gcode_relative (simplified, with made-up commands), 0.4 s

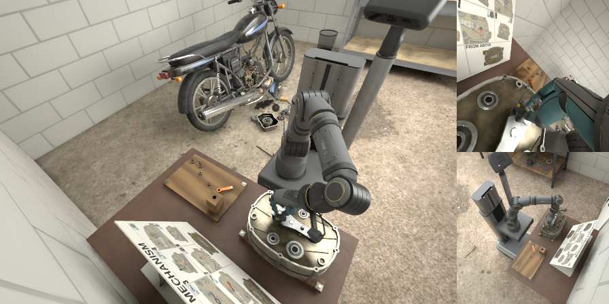R 404 104 135, 0 -6 -100, -3 -100 6, 2, tips 8 28 103, 15 47 105, 6 38 53. Base. Camera 700 189 695, -52 -44 -73, -60 79 -6

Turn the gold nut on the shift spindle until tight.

G91 G1 X-0.5 Y0.4 Z0.5 A0.0 B0.0 C0.0 S6.4
M100 (thumb) -4.3 -10.7 2.1
M100 (index) -0.9 10.2 2.7
